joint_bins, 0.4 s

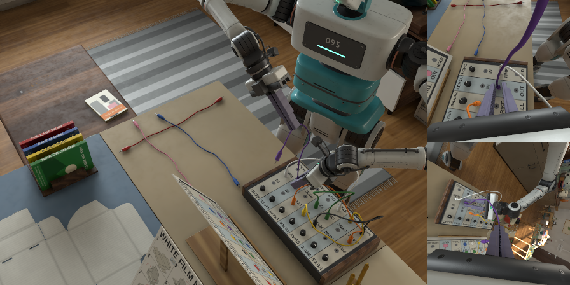R joints 120 31 -107 98 -41 47 56, 456 58 368, 4 71 -71, 4 71 71, 2. L joints 71 50 -90 109 93 -56 -40, 411 90 80, -3 -50 -87, -100 5 0, 19. Torso joints 382. Base. Camera 1320 452 1325, -53 -41 -75, -62 79 0

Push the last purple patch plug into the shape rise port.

128 128 128 128 128 128 128 0 146 138 144 140 147 105 134 38 128 128 128 128
